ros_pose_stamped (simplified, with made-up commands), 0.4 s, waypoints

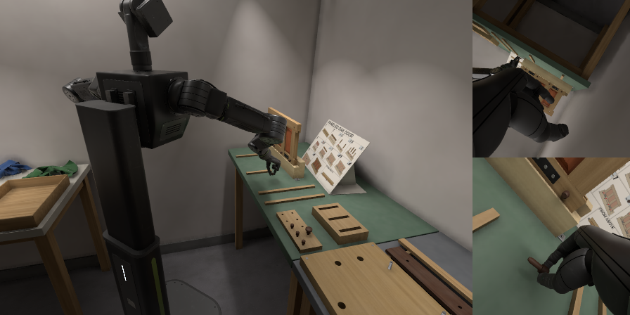R 565 -280 49, -4 -5 -100, 76 -65 0, 3, tips 13 27 105, 14 48 106, 5 38 52, -9 36 47, -18 35 43. L 387 445 157, 100 -2 -1, 2 91 42, 22, tips 12 -16 105, 12 -63 105, 6 -36 62, -8 -33 56, -18 -33 50. Base. Camera -533 -725 640, 78 48 -39, 52 -85 0
right_pose: {position: {x: 0.5648, y: -0.2801, z: 0.0492}, orientation: {x: 0.908, y: 0.419, z: -0.028, w: 0.015}}
right_gripper: {position: 0.0032}
right_thumb: {thumb_x: 0.0134, thumb_y: 0.0272, thumb_z: 0.1045}
right_index: {index_x: 0.0139, index_y: 0.0476, index_z: 0.1057}
right_middle: {middle_x: 0.0054, middle_y: 0.0383, middle_z: 0.0525}
right_ring: {ring_x: -0.0087, ring_y: 0.0357, ring_z: 0.0467}
right_little: {little_x: -0.0182, little_y: 0.0347, little_z: 0.0427}
left_pose: {position: {x: 0.3875, y: 0.4447, z: 0.1569}, orientation: {x: 0.159, y: 0.692, z: 0.143, w: 0.690}}
left_gripper: {position: 0.0216}
left_thumb: {thumb_x: 0.0121, thumb_y: -0.0157, thumb_z: 0.1048}
left_index: {index_x: 0.0123, index_y: -0.0633, index_z: 0.1052}
left_middle: {middle_x: 0.0056, middle_y: -0.0364, middle_z: 0.0622}
left_ring: {ring_x: -0.0079, ring_y: -0.0335, ring_z: 0.0557}
left_little: {little_x: -0.0178, little_y: -0.0328, little_z: 0.0503}
base: {forward: 0.0000, left: 0.0000, turn_left: 0.000}

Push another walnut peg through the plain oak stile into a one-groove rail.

right_pose: {position: {x: 0.5661, y: -0.2816, z: 0.0331}, orientation: {x: 0.905, y: 0.422, z: -0.052, w: 0.026}}
right_gripper: {position: 0.0000}
right_thumb: {thumb_x: 0.0144, thumb_y: 0.0406, thumb_z: 0.1007}
right_index: {index_x: 0.0153, index_y: 0.0356, index_z: 0.1005}
right_middle: {middle_x: 0.0054, middle_y: 0.0383, middle_z: 0.0523}
right_ring: {ring_x: -0.0089, ring_y: 0.0360, ring_z: 0.0464}
right_little: {little_x: -0.0176, little_y: 0.0338, little_z: 0.0435}
left_pose: {position: {x: 0.3873, y: 0.4448, z: 0.1569}, orientation: {x: 0.165, y: 0.692, z: 0.137, w: 0.689}}
left_gripper: {position: 0.0218}
left_index: {index_x: 0.0122, index_y: -0.0635, index_z: 0.1052}
left_middle: {middle_x: 0.0056, middle_y: -0.0366, middle_z: 0.0617}
left_ring: {ring_x: -0.0079, ring_y: -0.0335, ring_z: 0.0553}
left_little: {little_x: -0.0177, little_y: -0.0329, little_z: 0.0503}
base: {forward: 0.0000, left: 0.0001, turn_left: -0.001}
